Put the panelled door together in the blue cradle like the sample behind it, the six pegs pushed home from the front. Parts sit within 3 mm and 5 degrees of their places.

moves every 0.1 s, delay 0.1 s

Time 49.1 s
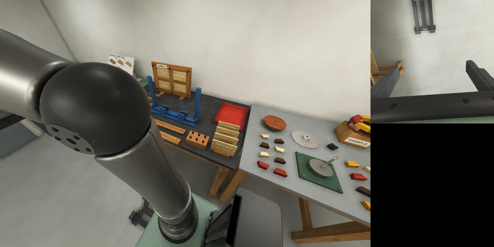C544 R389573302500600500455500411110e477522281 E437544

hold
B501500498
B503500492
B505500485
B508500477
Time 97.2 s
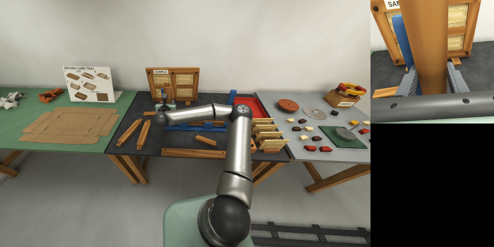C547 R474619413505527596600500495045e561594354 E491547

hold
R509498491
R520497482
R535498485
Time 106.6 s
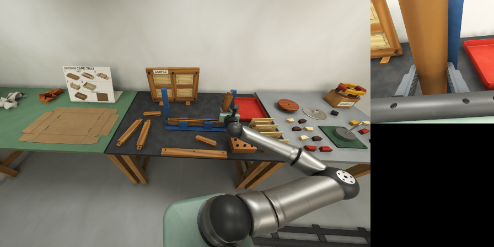C547 R564632408504525597600500496045e626610288 E491547

hold
hold
hold
R500500498
R499500485
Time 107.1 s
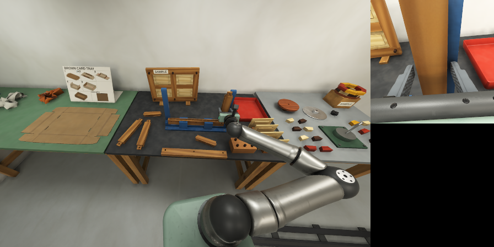C547 R564632408505526596600500495060e625610288 E491547

R495501472499500500500
R479503473495501501500
R462506481491501502500
R451508489489502503500e485485547
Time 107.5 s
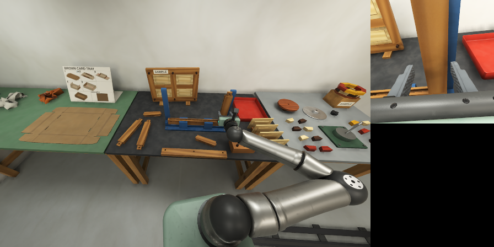C547 R557633398505531595600501494060e625606289 E491547

R448508493488503503503e479486558
R446510496487503502500e470486564
R446509497487503502500
R446509497487502503500
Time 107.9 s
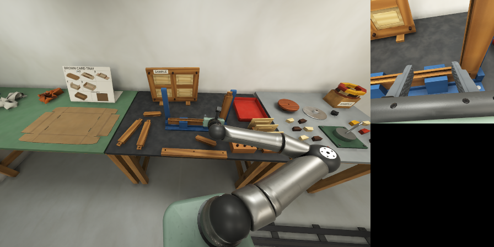C547 R534637395508548587599503490063e612600316 E491547

R446508496488502503500
R447508495488503503500e453497550
R447508496487503502500e452501546
R447508496487502503500e450503540
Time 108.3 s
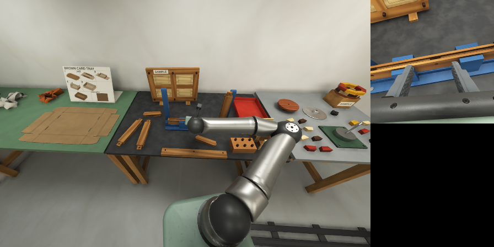C547 R510641393509564576599505485063e592598338 E491547

R446508495488502503500e450503535
R447508495488502503500e449503530
R446507496488502503500e447506527
R446507495488502503500e448508523
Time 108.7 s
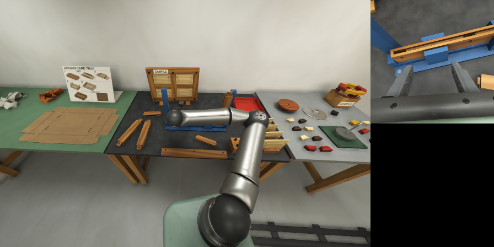C547 R486644391508578562598506480063e569600352 E491547

R447508495487503502500e448497517
R447508495487503503500e448491512
R446506495488502503500
R447507495488502503500
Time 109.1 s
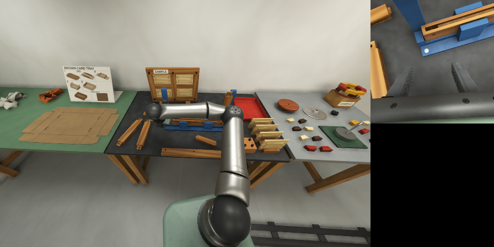C547 R462648389507589545597505475063e545599358 E491547

R447507495488502503500e450510505
R446507495488502503500e449512502
R446506494488502503500e446513499
R446506494488503503500
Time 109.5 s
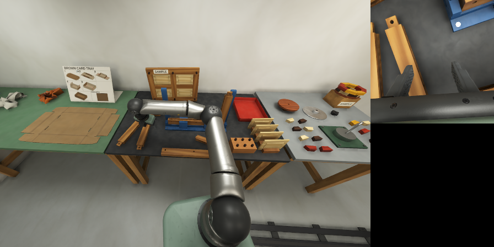C547 R438651386505596527596503471063e522604359 E491547

R447507495489503503500
R448507495489502503500
R450505496489502503500
R460504497491502503500
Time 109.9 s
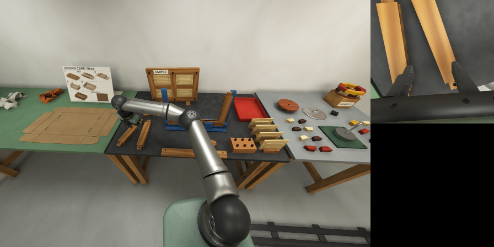C547 R414654383502600508594501467063e497607353 E491547

R472503498494502502500
R486501500
R495500500
R500500501
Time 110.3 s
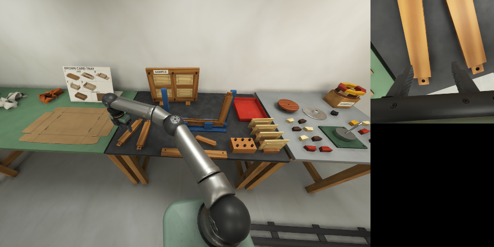C547 R404655382500600500593500464063e487607349 E491547

hold
R499502500
R495510502
R490519504500499500500
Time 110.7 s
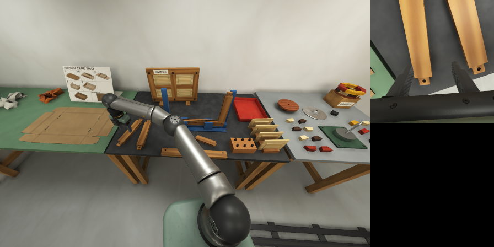C547 R403656383499600500593501464063e486608348 E491547

R486526505
R486528506
R490528504500500500500
R495525502
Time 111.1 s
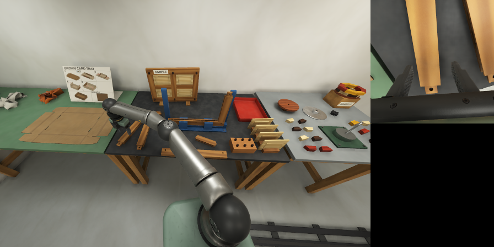C547 R398667385500600500594500465063e478614343 E491547

R498521501
R499517501
R500510500
hold
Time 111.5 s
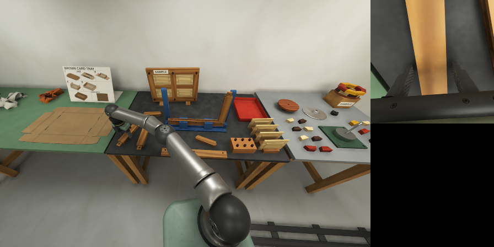C547 R397676385500600500594500465063e477617343 E491547

hold
R500500500500499500460
R500500500500499500460e499503500
R500500500500500500460e499503500
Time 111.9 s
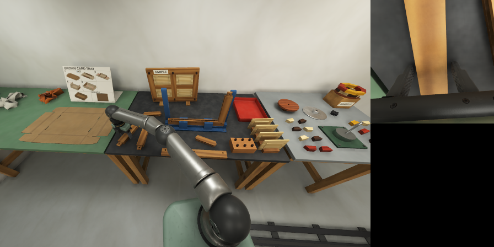C547 R397676385500600500594500466045e477618343 E491547

R500500500500500500490e498502500
R500500500500500500490
R500500500500500500490
hold
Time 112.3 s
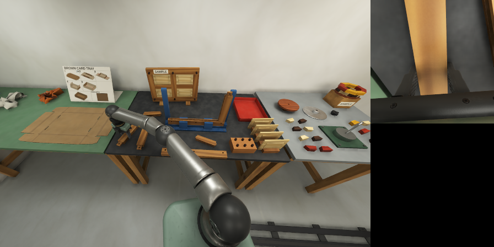C547 R397676385500600500594500466045e477618343 E491547

hold
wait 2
R500487500
R501474500
R509469501505500499500
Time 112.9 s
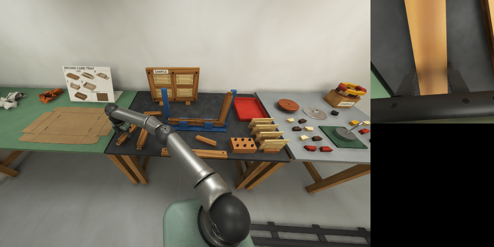C547 R397670385500600500594500466045e477615343 E491547

R519471502511499497500
R527477504515498497500
R530485504516497497500
R531488503517497496500
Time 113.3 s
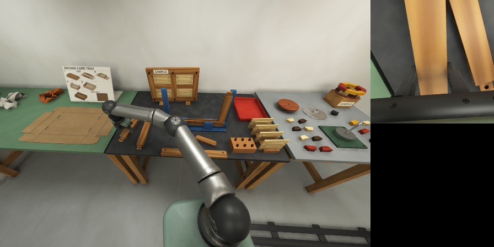C547 R408661387503598521595504469045e493608352 E491547

R530487503517497496500e532488512
R530487503517497496500
R530488503517498496500
R530487502517498496500
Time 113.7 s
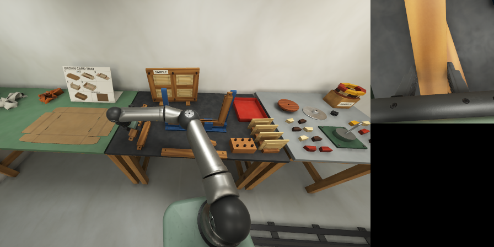C547 R420656388507590544596506474045e504604356 E491547

R530486503517497496500
R530486503517497496500
R530486503517497496500
R529485503517498496500e520485499
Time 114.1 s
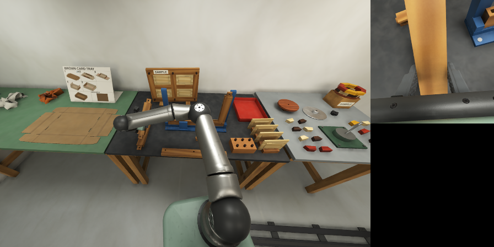C547 R433650389509574566598507480045e516595357 E491547

R530485502517498496500e519486498
R529486502517497496500e518484497
R530485502517498496500e517483496
R530485502517498496500e516483495
